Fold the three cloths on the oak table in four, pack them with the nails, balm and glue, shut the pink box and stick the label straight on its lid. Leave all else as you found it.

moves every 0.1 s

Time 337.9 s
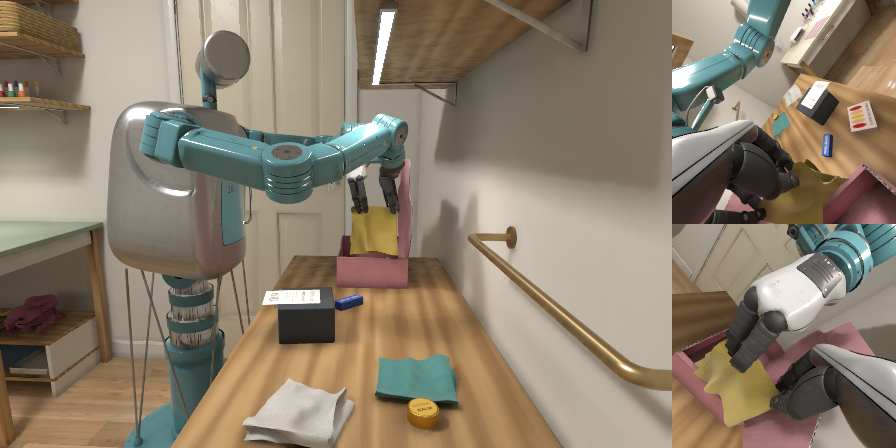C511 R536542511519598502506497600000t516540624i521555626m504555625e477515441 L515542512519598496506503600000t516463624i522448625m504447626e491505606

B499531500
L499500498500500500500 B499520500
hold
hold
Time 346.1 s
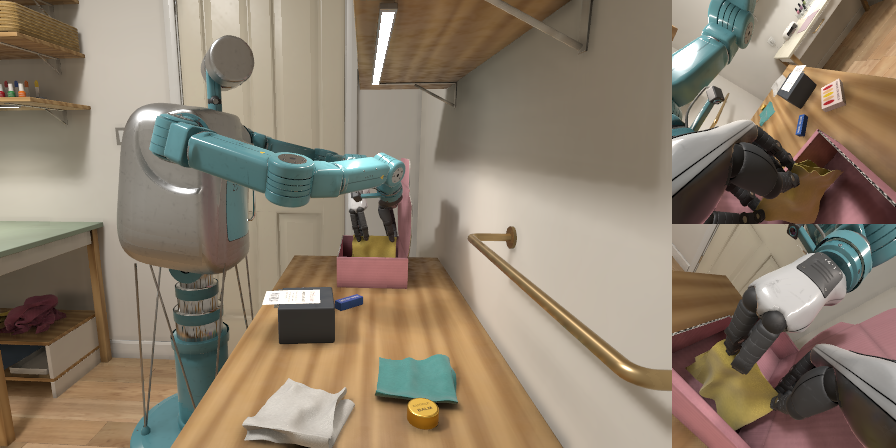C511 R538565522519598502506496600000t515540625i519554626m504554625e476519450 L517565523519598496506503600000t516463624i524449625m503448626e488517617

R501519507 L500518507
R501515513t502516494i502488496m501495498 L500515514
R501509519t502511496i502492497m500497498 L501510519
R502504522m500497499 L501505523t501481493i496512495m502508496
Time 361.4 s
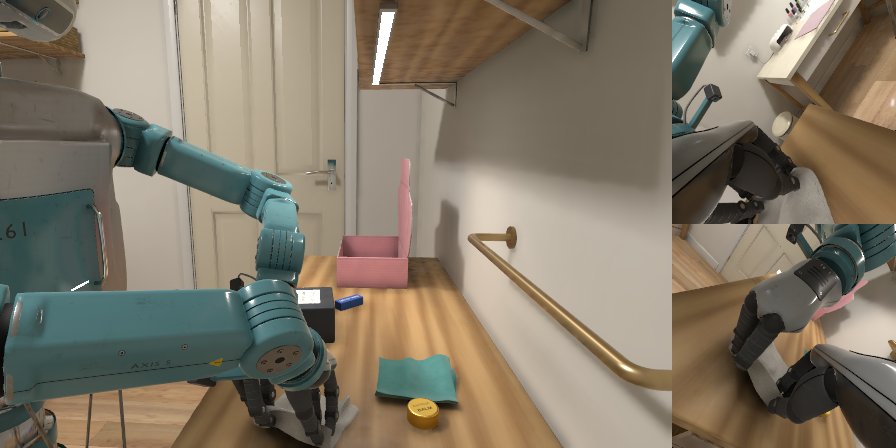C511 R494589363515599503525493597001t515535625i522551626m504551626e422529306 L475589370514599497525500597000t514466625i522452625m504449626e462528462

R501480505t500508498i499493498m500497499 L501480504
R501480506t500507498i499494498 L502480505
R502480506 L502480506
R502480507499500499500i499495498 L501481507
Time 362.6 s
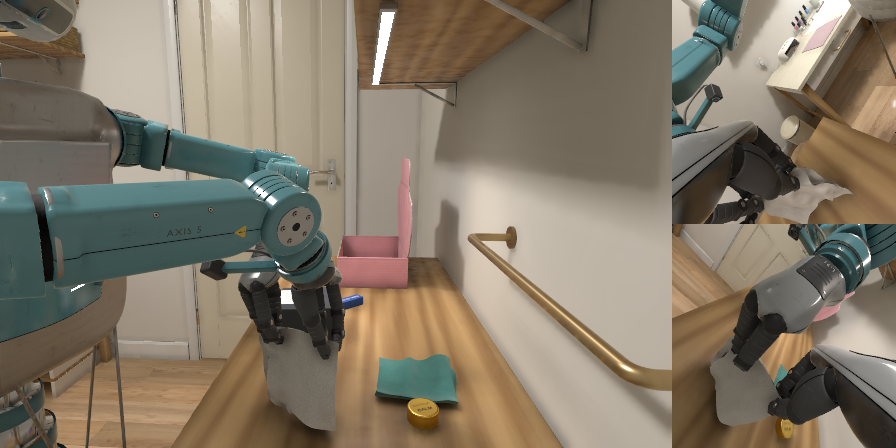C511 R496566372517599499526496596001t515534625i521549625m504551626e428516306 L477566379515599494526501597000t514466625i522452625m504449626e464516474

R502484510499500500500 L503485510500501499500
R502487508499500500500 L502487509
R502490507499500500500 L502490506
R502493504 L501493504
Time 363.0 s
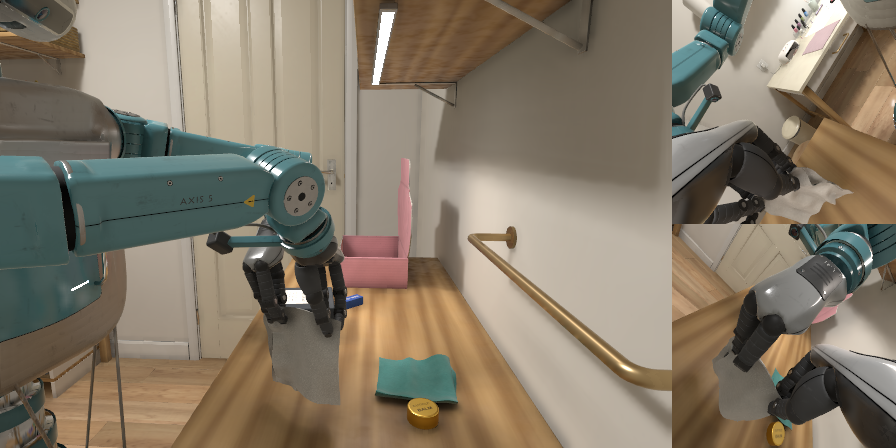C511 R497560376517599498526498596001t515534625i521548625m504551626e429513309 L478560382516599494527501596000t514466625i522452625m504449626e463514477

R501497502 L500497502
L500499501
hold
hold
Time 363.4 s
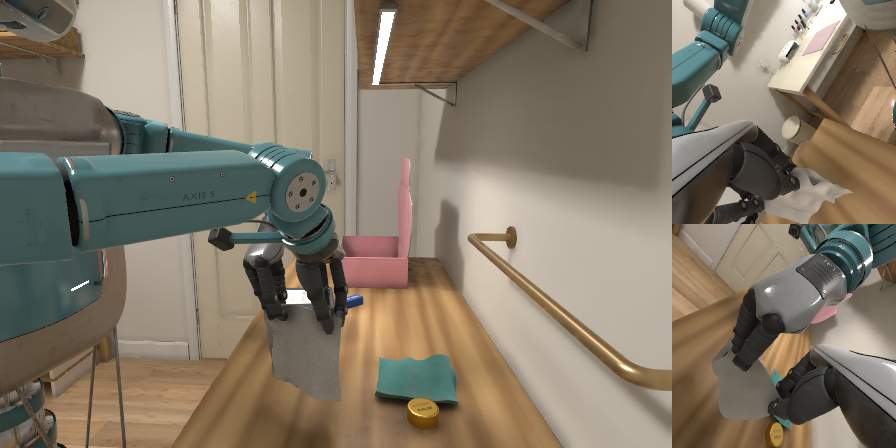C511 R497559376517599497526498596001t515534625i521548625m504551626e430512310 L478559383516599494527501596000t514466625i522452625m504449626e463513478

L500500500499500500500
hold
hold
hold
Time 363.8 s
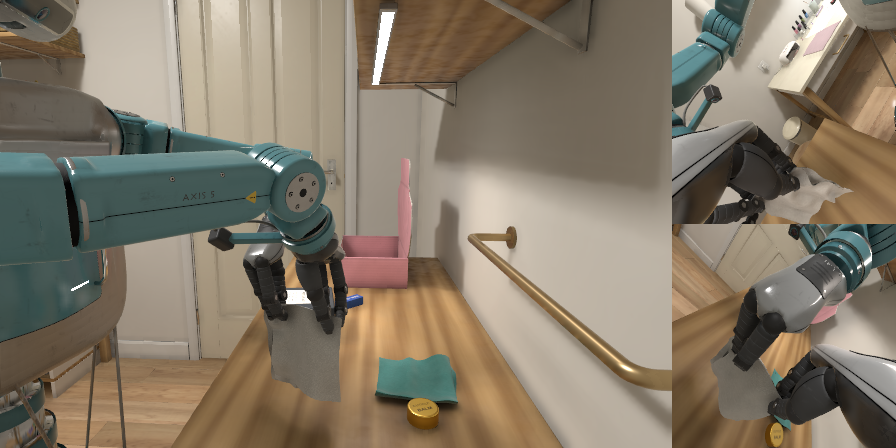C511 R497559376517599498526498596001t515534625i521548625m504551626e430512310 L478559383516598493527502596000t514466625i522452625m504449626e463513478

hold
R500496497 L500496497
R499491493500501499500 L499491493
R499485488 L499486488
R499482485e496488488 L499482484
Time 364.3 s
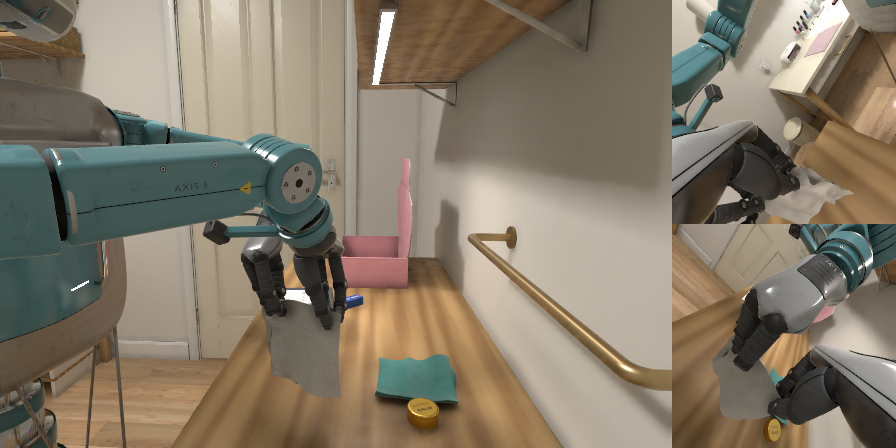C511 R497557374518598497527498596001t515534625i521548625m504551626e429511307 L477557381516598493527502596000t514466625i522452625m504449626e464512476

R500480484 L499480483499500499500
R499480484 L499480483
R499480484500500499500 L499480483
R499480485 L499480484499500500500
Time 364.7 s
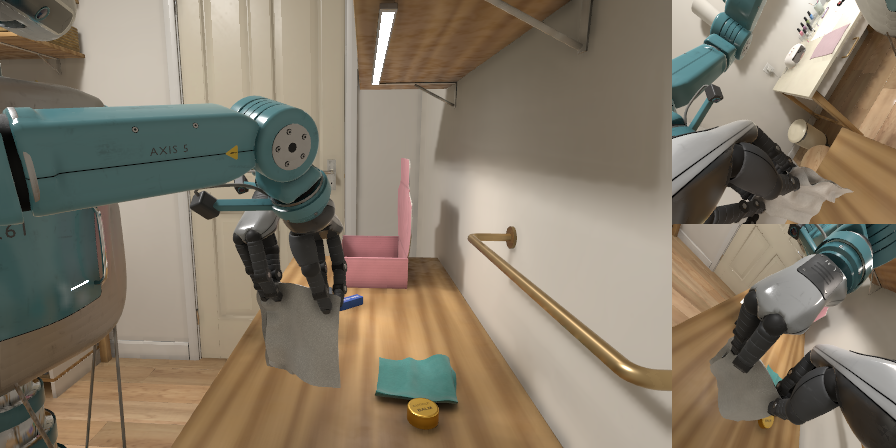C511 R497547367519598497527497596001t515533625i521548625m504551626e427506302 L477548373517598493527503596000t514466625i522452625m504449626e466508469

R499482486 L499482485
R499484488501500500500 L499484487499500499500
R500488490 L499488490
R500493493 L499492493
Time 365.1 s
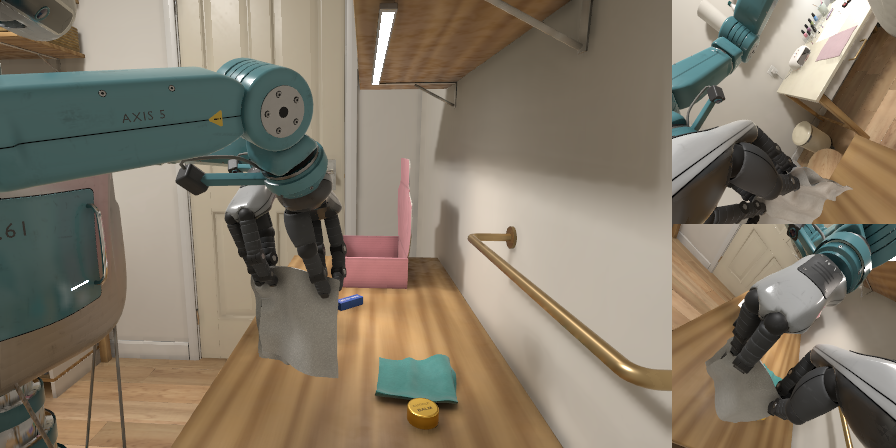C511 R496541362519598498527496596001t515533625i521548625m504551626e426503299 L477541367518598492527503596000t514466625i522452625m504449626e468505464

R500496497 L500496497
hold
hold
hold
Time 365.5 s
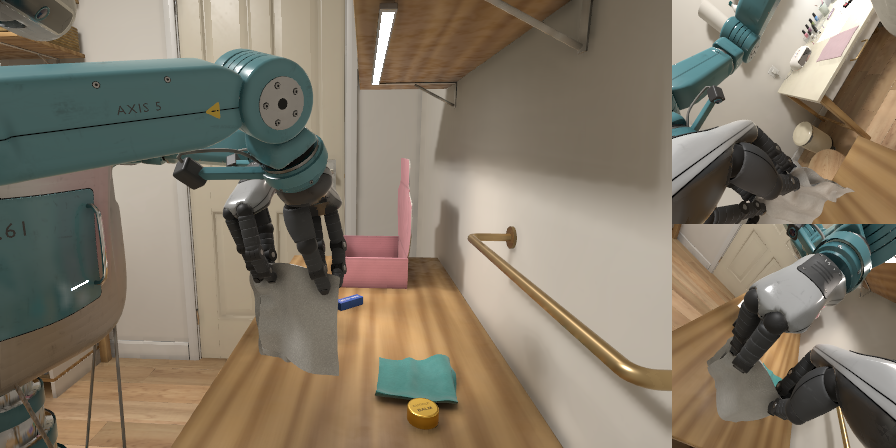C511 R496540361519598498527496596001t515533625i521548625m504551626e425503298 L477540367518598492527503596000t514466625i522452625m504449626e468505463

hold
B500501500
B500504501
B501511502
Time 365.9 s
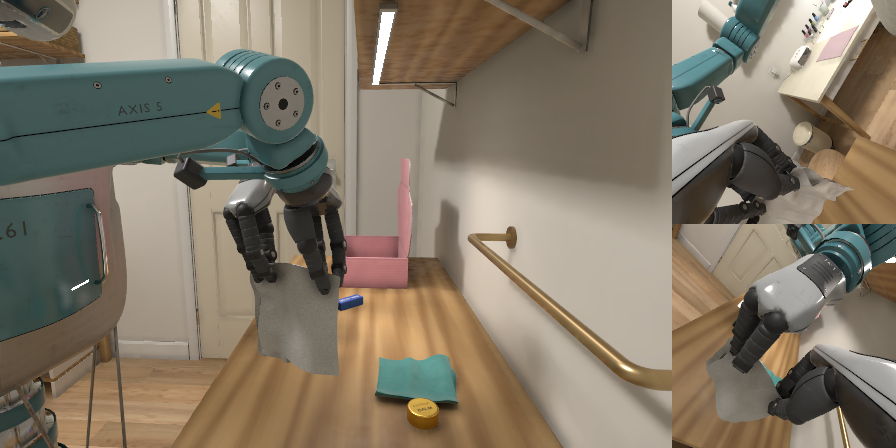C511 R497540361519598498527496596001t515533625i521548625m504551626e426503299 L477540367518598492527503596000t514466625i522452625m504449626e468505464

B502519504
B502527506
B503534507
B503540508
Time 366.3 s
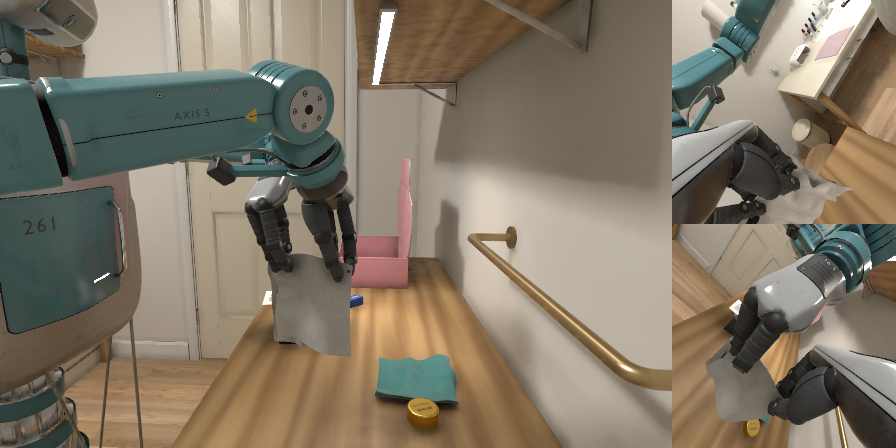C511 R500540372519598499526496597001t515533625i521548625m504551626e431503311 L480540377518598492526503597000t514466625i522452625m504449626e471505476

B504546510
B504552511
B504557512
B504562513
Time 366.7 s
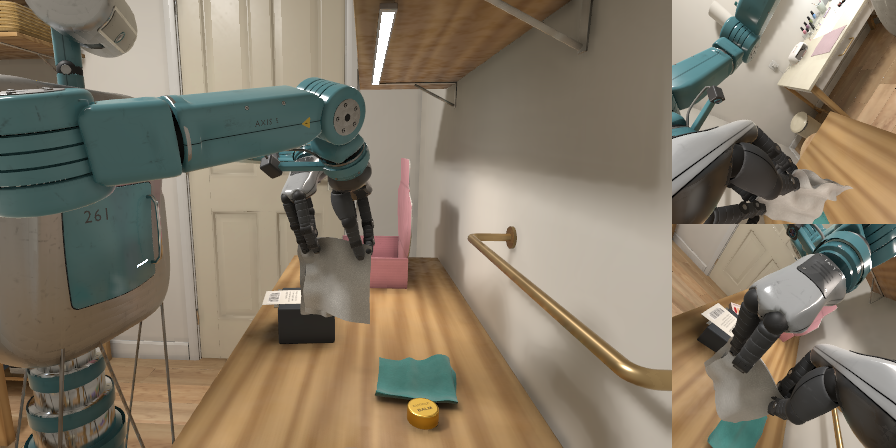C511 R508540396519598499523496597001t515533625i521548625m504551626e442503334 L488540401518598492523503597000t514466625i522452625m504449626e476505501

B505565514
B505567514
B505568514
B505570514
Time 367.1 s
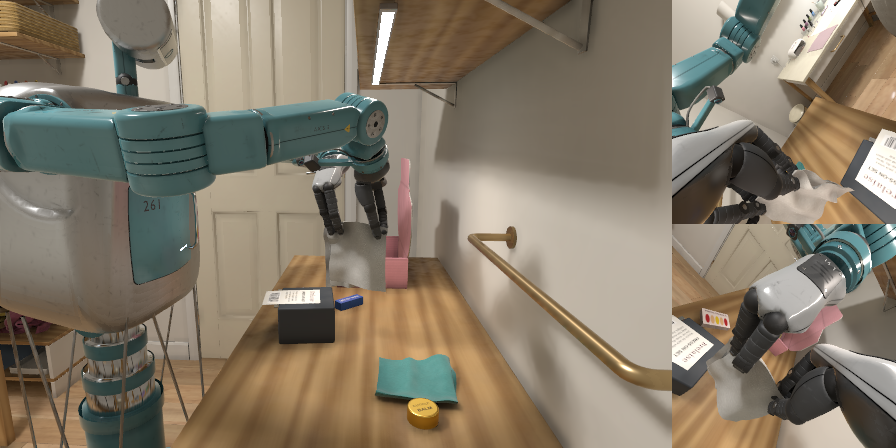C511 R518540430519598500519496598001t515533625i521548625m504551626e454503366 L498540434518598493519504598000t514466625i522452625m504449626e481505534

B505570515
B505569515
B505567514
B505564513
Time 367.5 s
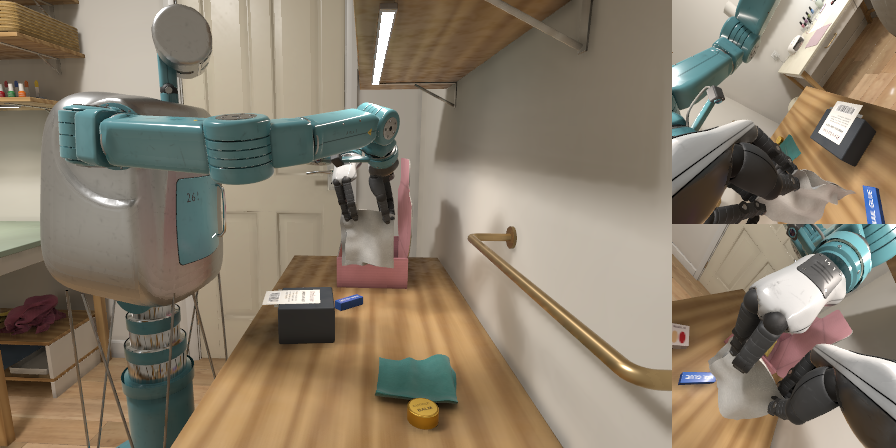C511 R528540471519598501514496599001t515533625i521548625m504551626e466503399 L508540474519598494514504599000t514466625i522452625m504449626e485505568

B505561513
B504556512
B504551511
B503546510
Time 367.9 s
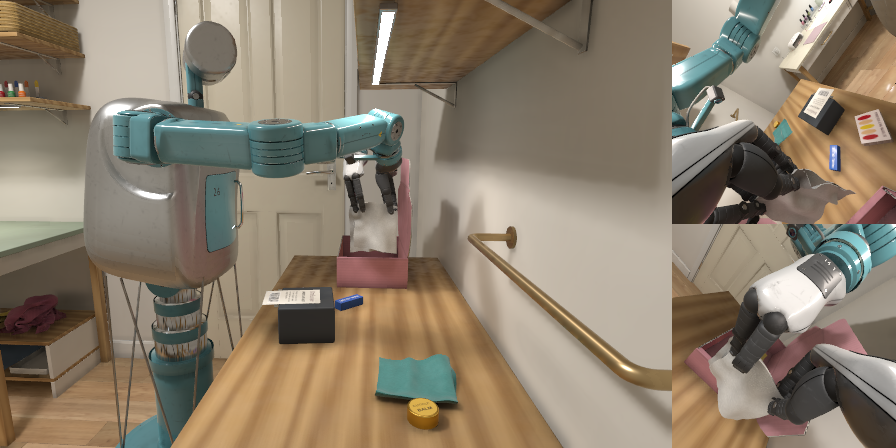C511 R534540501519598501510497599001t515533625i521548625m504551626e475503427 L513540503519598494510504599000t514466625i522452625m504449626e488505597

B503540508
B503533507
B502526506
B501519504
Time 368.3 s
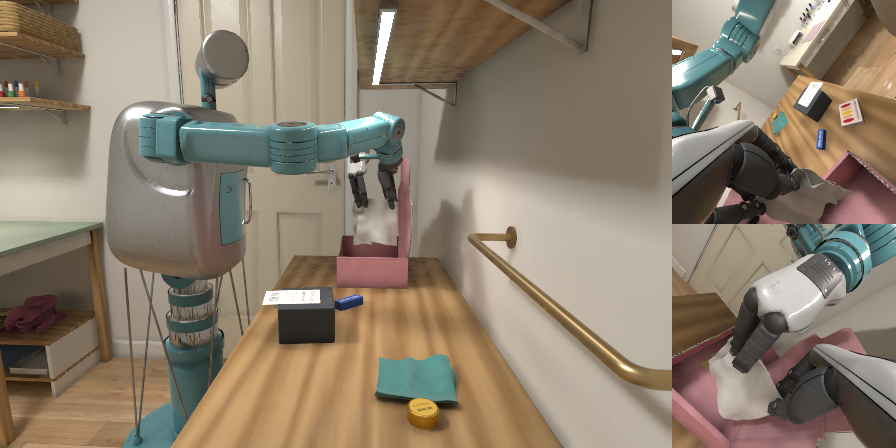C511 R537540520519598502508497600001t515533625i521548625m504551626e479503444 L516540521519598495508504600000t514466625i522452625m504449626e488505614

B501511502
hold
hold
hold
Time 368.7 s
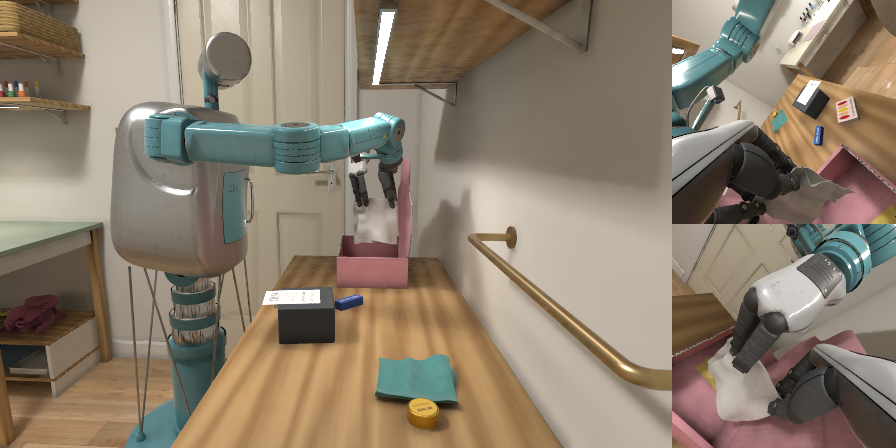C511 R537540523519598502508496600001t515533625i521548625m504551626e480503447 L517540524519598495507504600000t514466625i522452625m504449626e489505617

hold
hold
hold
hold
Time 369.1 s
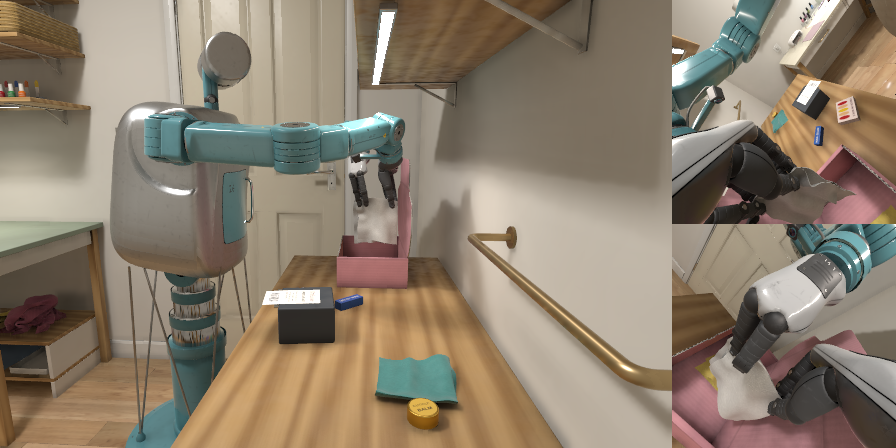C511 R537540523519598502508496600001t515533625i521548625m504551626e480503447 L517540524519598495507504600000t514466625i522452625m504449626e489505617

hold
hold
hold
hold
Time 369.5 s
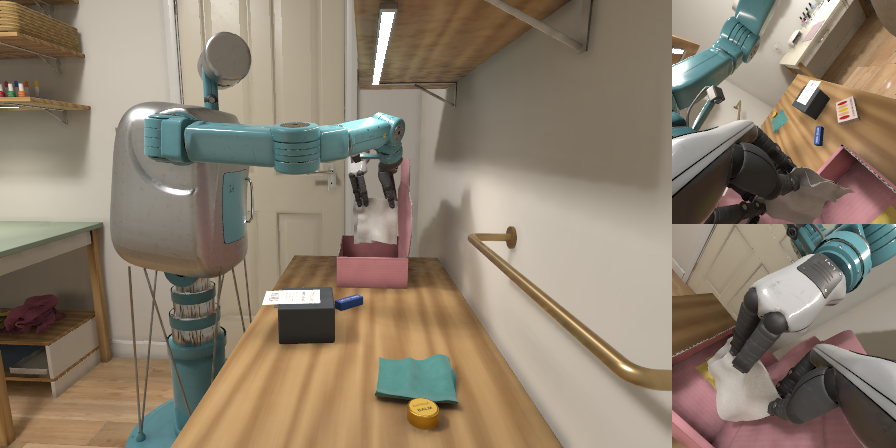C511 R537540523519598502508496600001t515533625i521548625m504551626e480503447 L517540524519598495507504600000t514466625i522452625m504449626e489505617

hold
hold
hold
R500504499 L500505499
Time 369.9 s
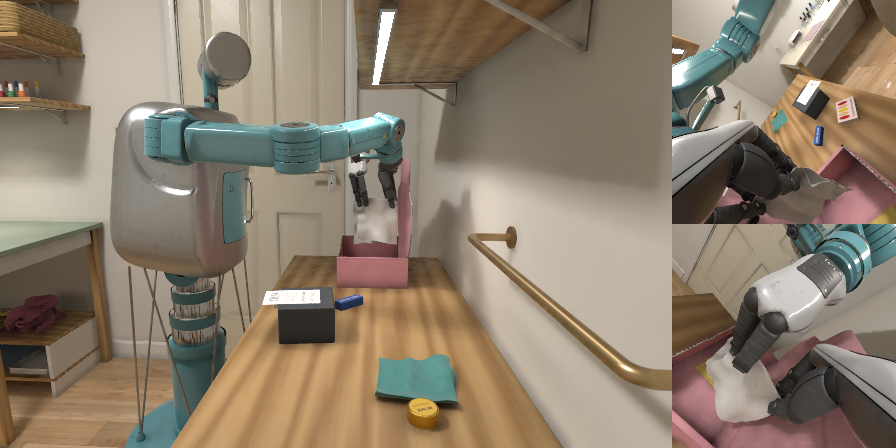C511 R537540523519598502508496600001t515533625i521548625m504551626e480503447 L517540524519598495507504600000t514466625i522452625m504449626e489505617

R499510499 L499510499
R499516498 L499516498
R499520498500499500500 L499520497
R499522497 L499522497500499500500
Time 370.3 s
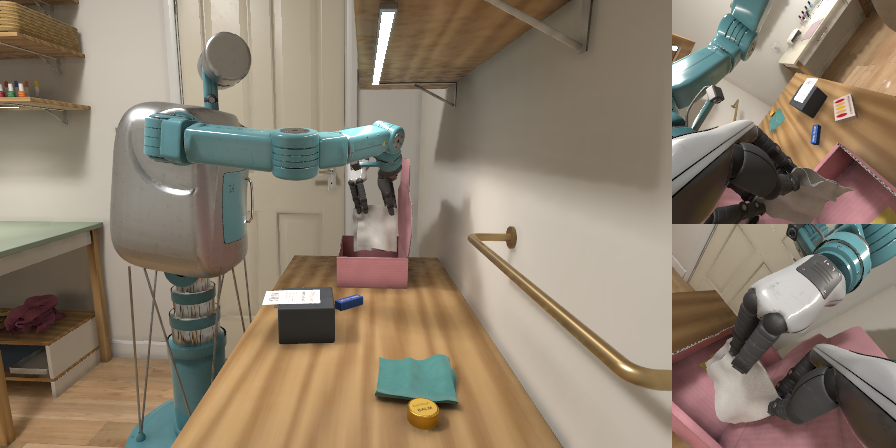C511 R537546522519598502507496600001t515533625i521548625m504551626e479506446 L516546523519598495507504600000t514466625i522452625m504449626e488508617

R499523497 L499522497
R500522498 L499521498
R500522499 L499522498
R500522499 L500522499
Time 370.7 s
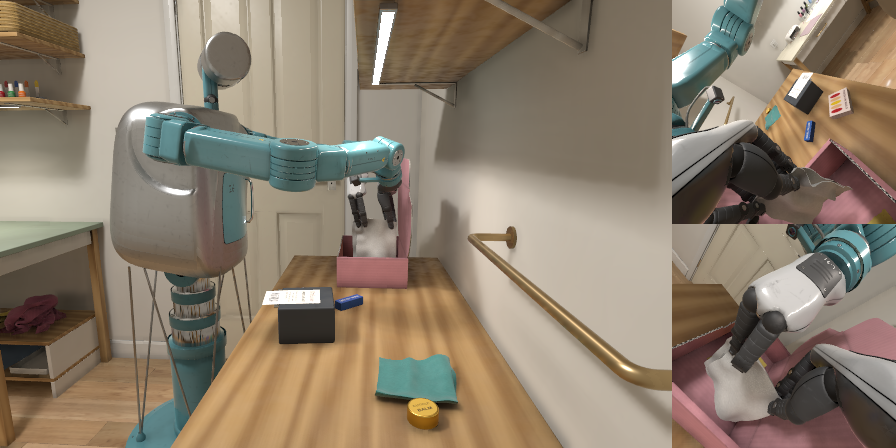C511 R537554521519598502507496600001t515533625i521548625m504551626e478512446 L516554522519598496506503600000t514466625i522452625m504449626e488513616

R500522499 L500523499
R500522499 L500522499
R500522501500499499500e499508502 L500522500
R500521505 L500521505
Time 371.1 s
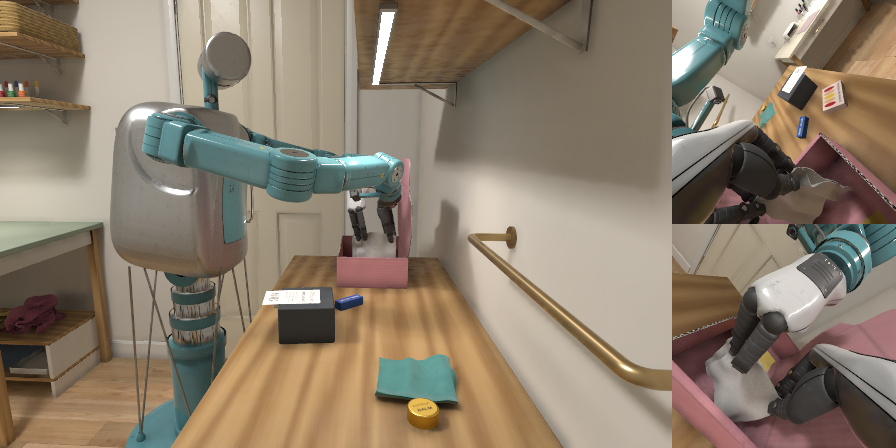C511 R537565521519598502506496600001t515533625i521548625m504551626e478516447 L516565522519598496506503600000t514466625i522452625m504449626e487518615

R500518509 L500518510e496505508
R501512515 L501512516
R501506520 L501506519
R501502522 L501502522
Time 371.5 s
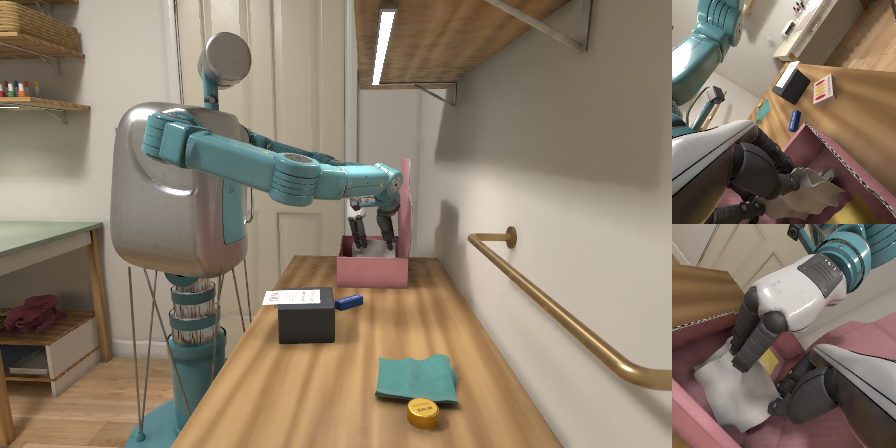C511 R537570527519598503506496600001t515533625i521548625m504551626e479519452 L516570528519598495506503600000t514466625i522452625m504449626e484520620

R501501522 L502501522
R502501522 L502501522
R502501522 L501501522
R501504521 L501504522
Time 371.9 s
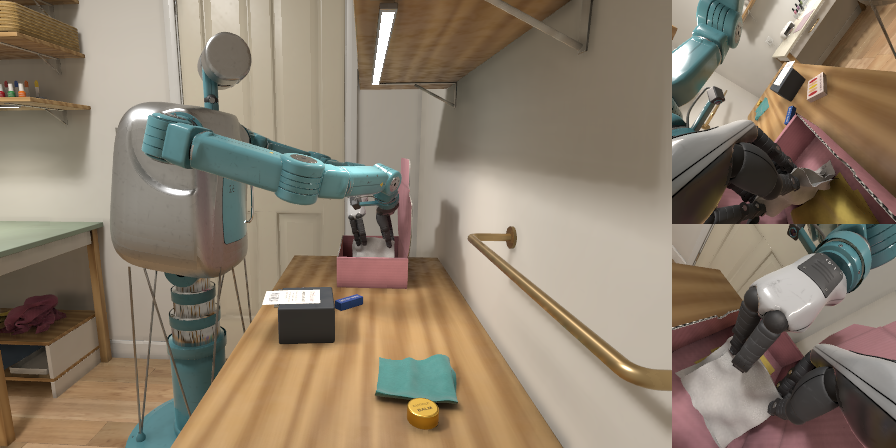C511 R538571536519598502506496600001t515533625i521548625m504551626e480519460 L517570537519598495506504600000t514466625i522452625m504449626e481519628

R501508520 L501508520
R501512518 L501512518
R501515516 L501515516
R501516515 L501517515
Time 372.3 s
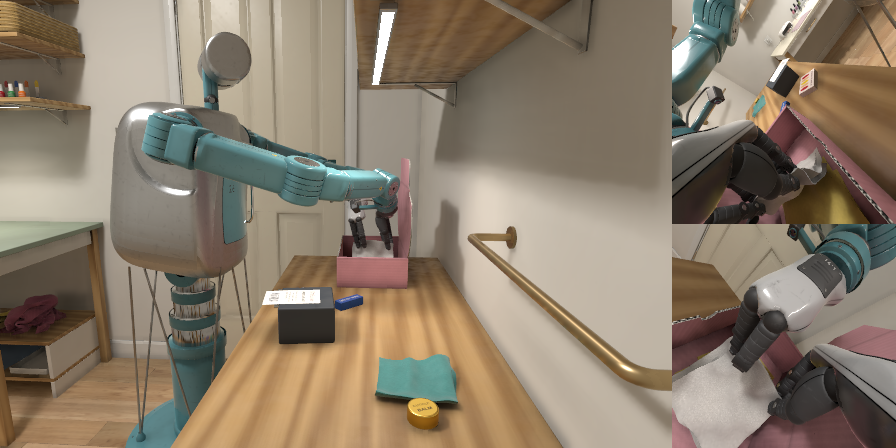C511 R538575544519598502506496600001t515533625i521548625m504551626e481521468 L517575545519598495506504600000t514466625i522452625m504449626e477521633

R501517515 L501517514
R501516515 L501516516
R501515516 L501515517
R501514517 L501514517
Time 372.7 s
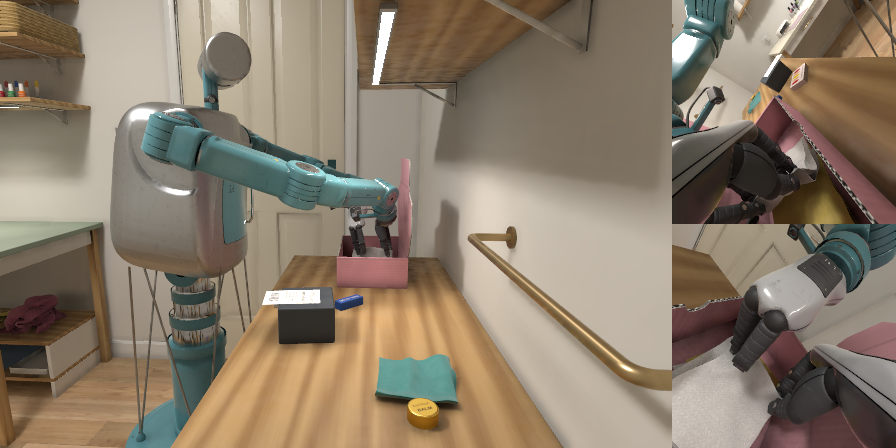C511 R538581549519598502506496600001t515533625i521548625m504551626e480524477 L518581551519598495506504600000t514466625i522452625m504449626e474523636

R501513517 L502514516
R501512516 L501513515e494500507
R501511514 L501511514
R501508511 L501507511
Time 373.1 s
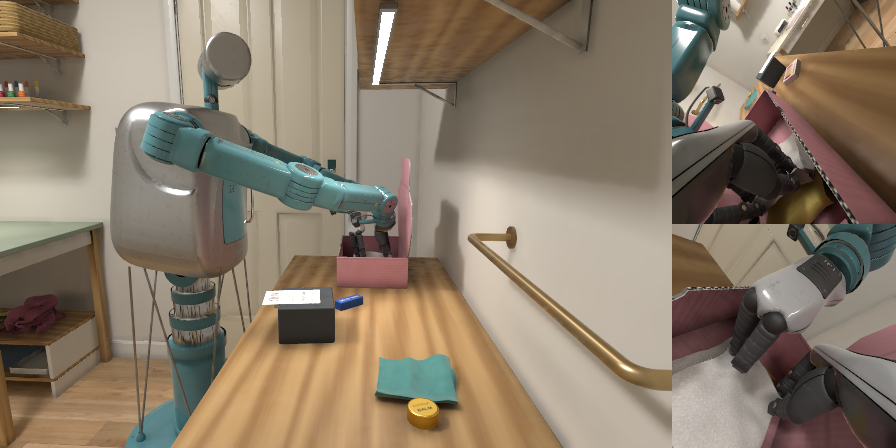C511 R539587557519598503506496600001t515533625i521548625m504551626e478525487 L518587558519598495506504600000t514466625i522452625m504449626e471524639

R501505507 L501506508
R500503503
R500501501
hold
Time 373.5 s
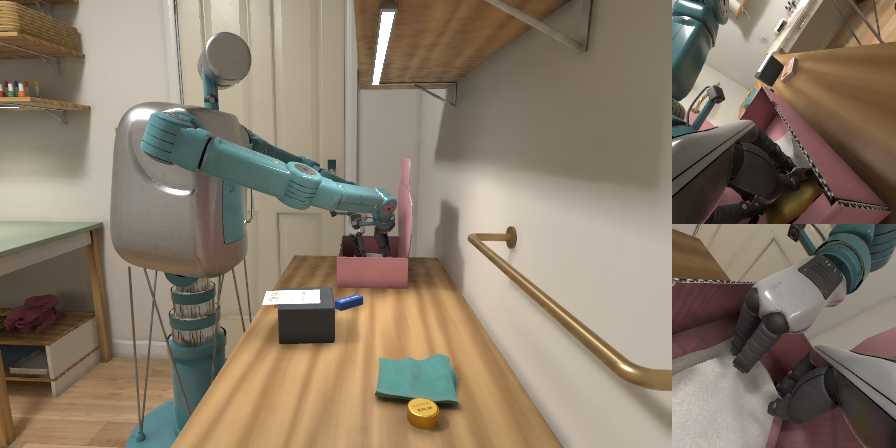C511 R539589559520598502506496600001t515533625i521548625m504550626e477526491 L518589560519598495506504600000t514466625i522452625m504449626e470524640

hold
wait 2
R500500501t501508498i500498499m500499499 L500500501t501488497i499505498m500504498
R500500502t501503499i500506501m500505500 L500500502t501494498i499497500m500497499
R500500503t500498499i500513501m500511500 L500500503t501502499i500488501m500489499
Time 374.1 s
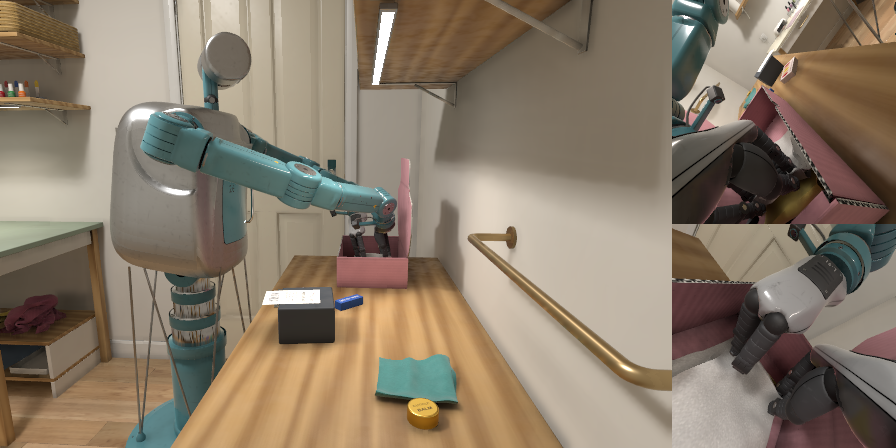C511 R539589559520598502506496600003t515534625i521550626m504553626e477525491 L518589561519598495506504600002t514466625i521451625m504447626e470524640

R501500502t500496499i500515500m500512499 L500500502t501505499i500485501m501487499
R501499502t500495500i500513499m500509500 L500499502i500482500
R500499503i500507500 L500499502i500492499
Ri500502500 L500500503m500499500
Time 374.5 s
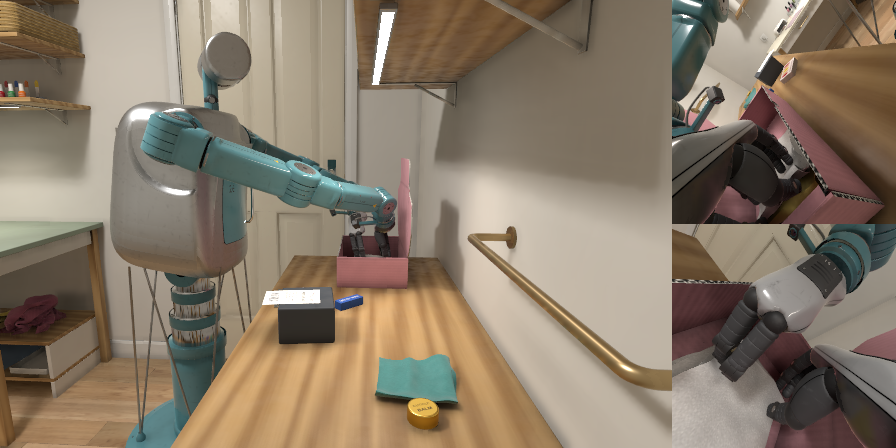C511 R539589560520598502506496600020t515530625i521565626m504564626e476525493 L518589561519598495506504600020t515470624i521435625m504435625e469524641

R500500502 L500500503
Li500501500
hold
hold
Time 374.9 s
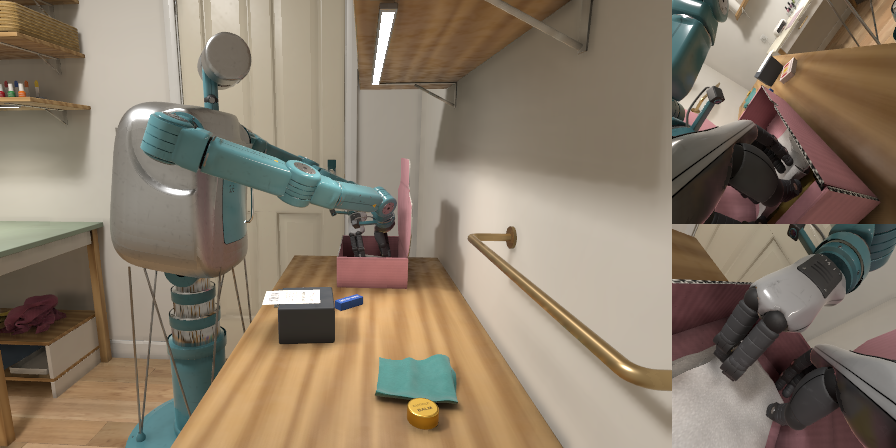C511 R539589561520598502506496600020t515529625i521564625m504564626e476525494 L518589562519598495506504600020t515471624i521436625m504435625e469524641

R500494501 L500494501
R500487502 L500487501
R500480501 L500480501
R499475500e508487485 L499475500
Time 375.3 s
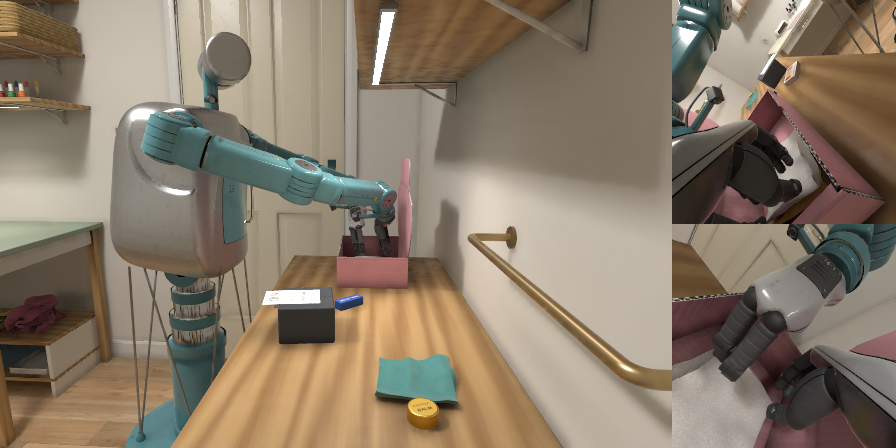C511 R539582561520598502506496600020t515529625i521564625m504564626e477523492 L518582562519598495506504600020t515471624i521436625m504435625e469522642

R499473497 L499472497
R499473494 L498472494
R499474490 L498474491
R499474487 L499475488
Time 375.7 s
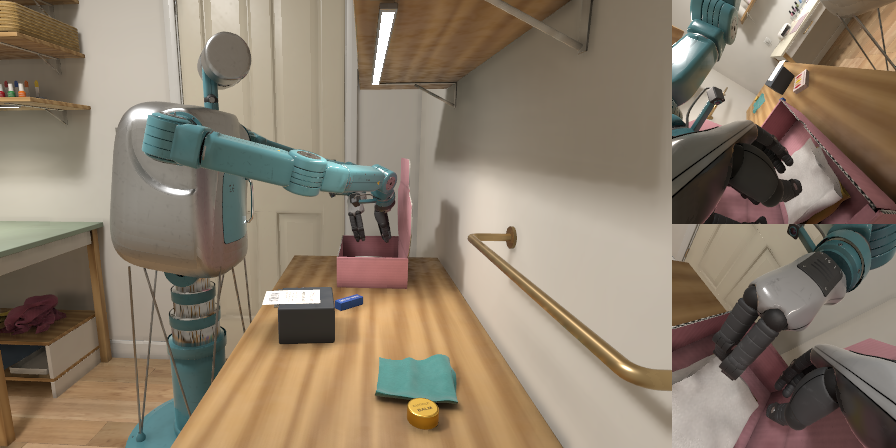C511 R539571558520598502506496600020t515529625i521564625m504564626e481518483 L517571560519598495506504600020t515471624i521436625m504435625e470518643

R499477483 L499477484
R499480480 L499480480
R499485477 L498485476e513493487
R499488476 L498487475e514493486
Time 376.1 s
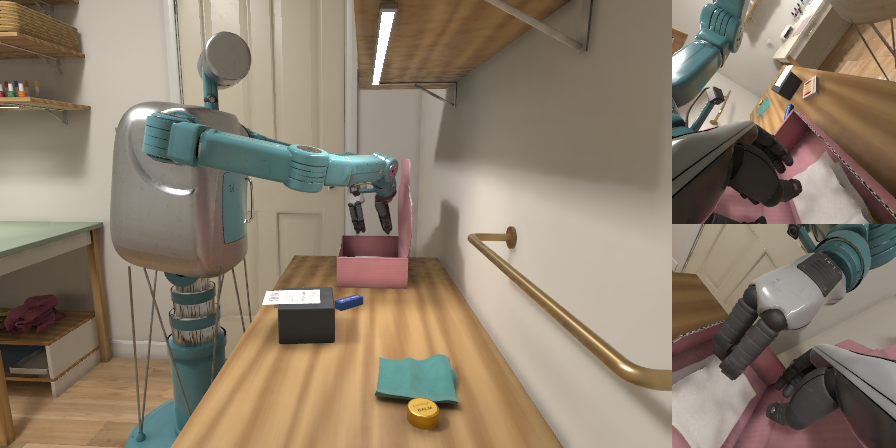C511 R538563550520598502506496600020t515529625i521564625m504564626e482514473 L517563551519598495506503600020t515471624i521436625m504435625e474515639

R499491477 L498491476
R498494479 L499494479
R499496483 L499496484
R499498488e500496490 L499498489
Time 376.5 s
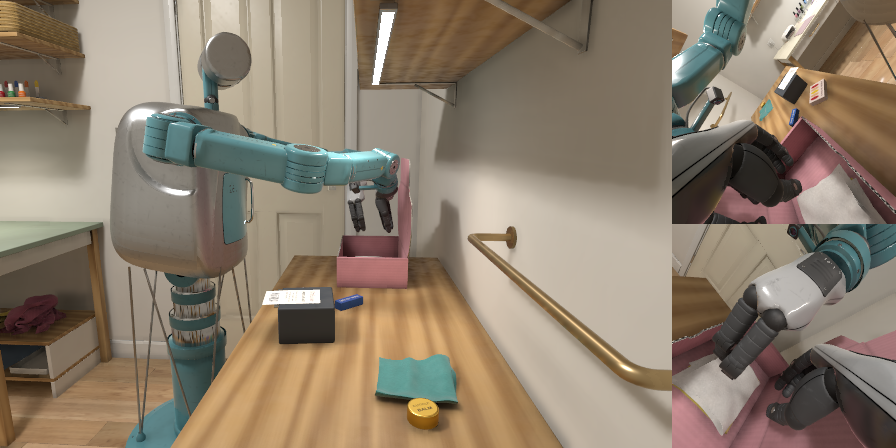C511 R538561542520598503506496600020t515529625i521564625m504564626e482514464 L516561543519598496506503600020t515471624i521436625m504435625e479514633

L499499494
L500500498
R500501500
hold
hold
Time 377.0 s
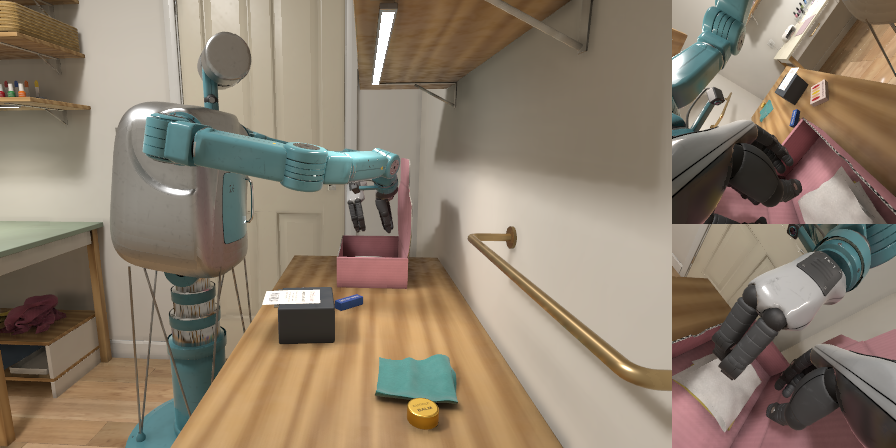C511 R538561541520598503506496600020t515529625i521564625m504564626e482513462 L516561542519598495506503600020t515471624i521436625m504435625e480514632

B500498500
B500493500
B500485500
B501477501
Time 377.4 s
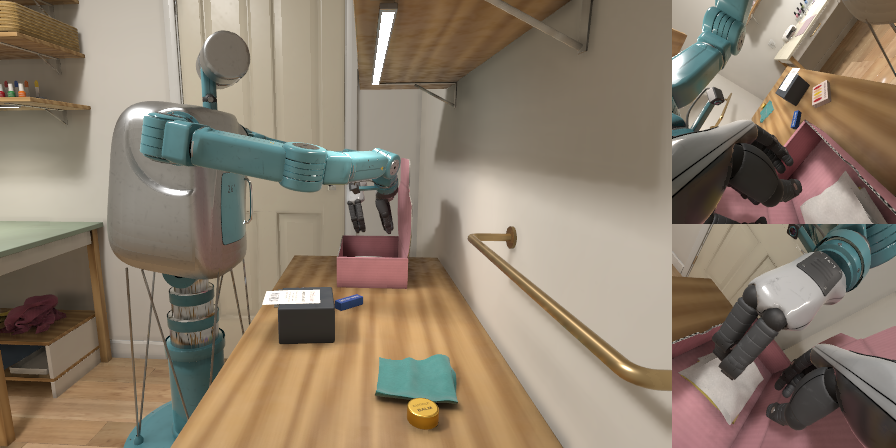C511 R537561537520598502506496600020t515529625i521564625m504564626e482513459 L516561538519598495506504600020t515471624i521436625m504435625e479514629

B501470501
B501463501
B501456501
B502450501
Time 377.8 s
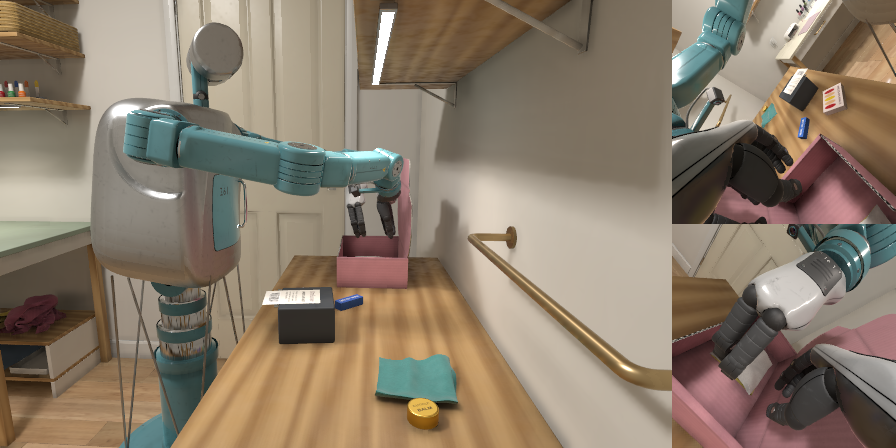C511 R536561520520598502505496600020t515529625i521564625m504564626e482513444 L515561521519598495506504600020t515471624i521436625m504435625e478514613

B502446501
B502441501
B502437501
B502434501
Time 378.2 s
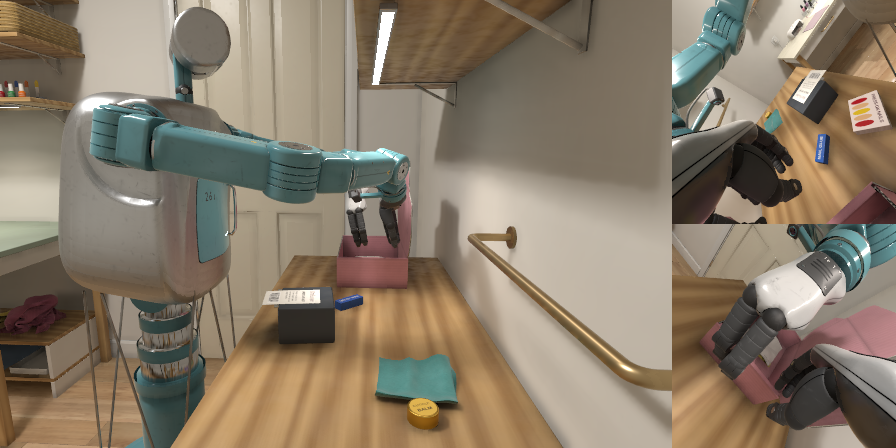C511 R536561497520598503505496600020t515529625i521564625m504564626e481513418 L514561498519598495506504600020t515471624i521436625m504435625e477514588

B502432501
B502430501
B502430502
B502430502
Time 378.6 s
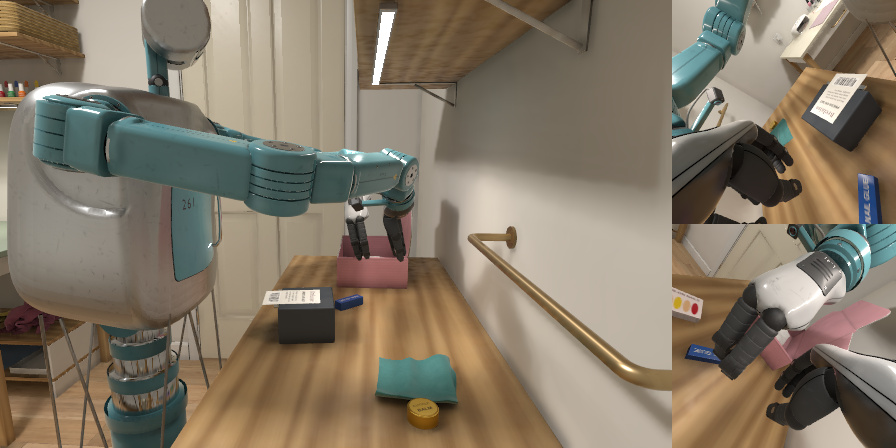C511 R534561467520598503505496600020t515529625i521564625m504564626e480513388 L513561468519598496505503600020t515471624i521436625m504435625e476514557

B502431501
B502433501
B502437501
B502440501
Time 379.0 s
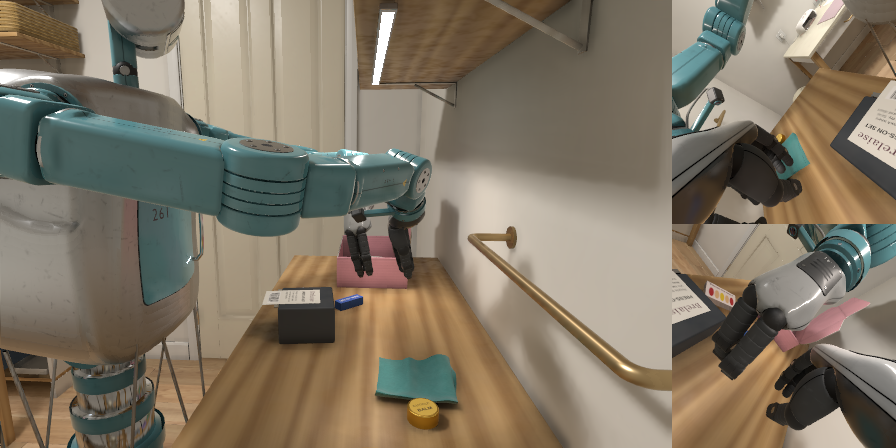C511 R533561437520598503504496600020t515529625i521564625m504564626e479513358 L512561438519598496505503600020t515471624i521436625m504435625e474514528

B502445501
B501450501
B501455501
B501461501
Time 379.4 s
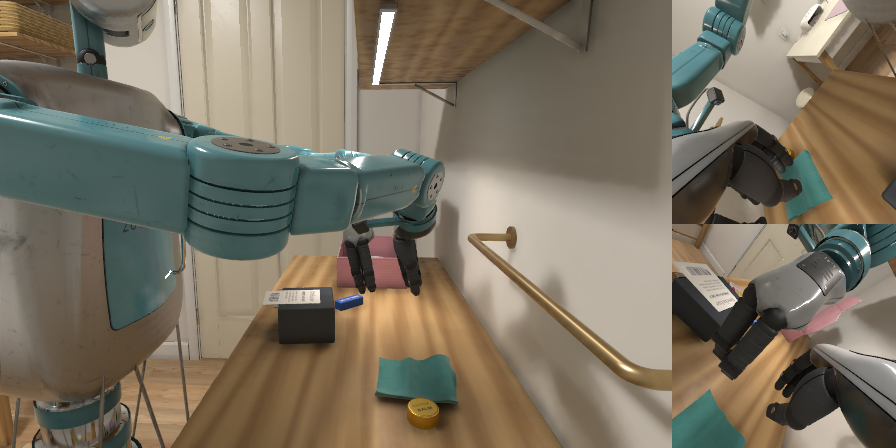C511 R533561413520598503504496600020t515529625i521564625m504564626e479513336 L511560414519598496505503600020t515471624i521436625m504435625e473514506

B501468501
B501476500
B501483500
B500491500
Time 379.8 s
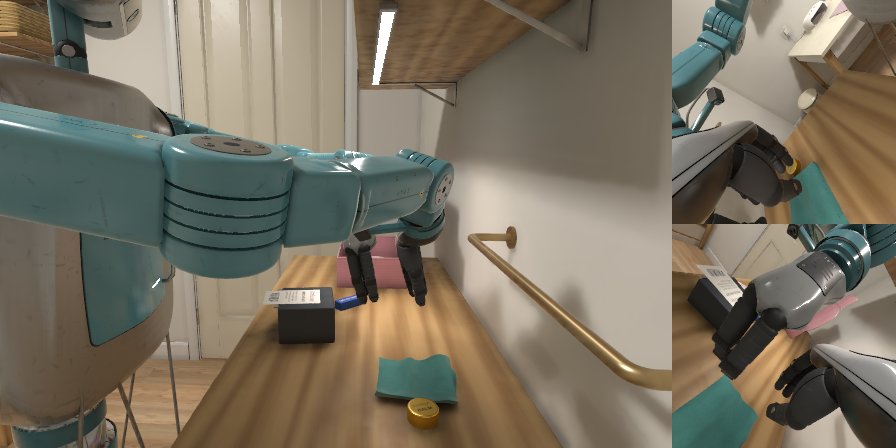C511 R533561403520598503504496600020t515529625i521564625m504564626e479513325 L511561404519598496504503600020t515471624i521436625m504435625e473514494

hold
hold
hold
hold
